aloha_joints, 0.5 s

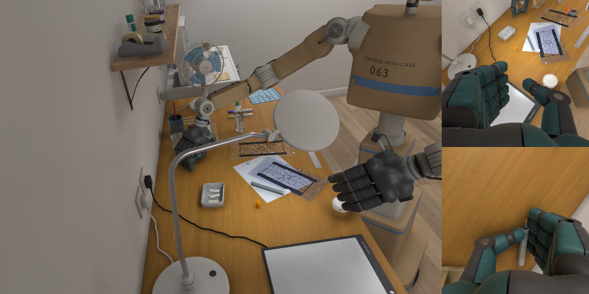R joints 18 53 54 57 -59 -16, 551 -685 9, 41 -7 -91, 90 -15 42, 7, tips 0 6 168, 43 39 185, 14 39 185, -14 39 185, -43 39 185. L joints 43 16 80 67 -98 16, 615 51 234, 6 -76 -64, -97 10 -21, 31, tips 0 30 180, 43 -27 184, 14 -27 184, -14 -27 184, -43 -27 184. Torso joints 511. Camera 1360 292 882, -60 -59 -54, -64 76 -11
[0.743, 0.273, 1.390, 1.166, -1.709, 0.278, 0.20, 0.000, 0.030, 0.180, 0.043, -0.027, 0.184, 0.014, -0.027, 0.184, -0.014, -0.027, 0.184, -0.043, -0.027, 0.184, 0.320, 0.919, 0.937, 1.003, -1.034, -0.277, 0.05, 0.000, 0.006, 0.168, 0.043, 0.039, 0.185, 0.014, 0.039, 0.185, -0.014, 0.039, 0.185, -0.043, 0.039, 0.185, 0.511]

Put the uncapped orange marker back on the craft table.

[0.743, 0.273, 1.390, 1.166, -1.709, 0.278, 0.19, 0.000, 0.030, 0.180, 0.043, -0.026, 0.183, 0.014, -0.027, 0.183, -0.014, -0.027, 0.183, -0.043, -0.026, 0.183, 0.320, 0.918, 0.935, 1.004, -1.032, -0.279, 0.13, 0.000, 0.006, 0.168, 0.043, 0.051, 0.184, 0.014, 0.051, 0.184, -0.014, 0.051, 0.184, -0.043, 0.051, 0.184, 0.511]
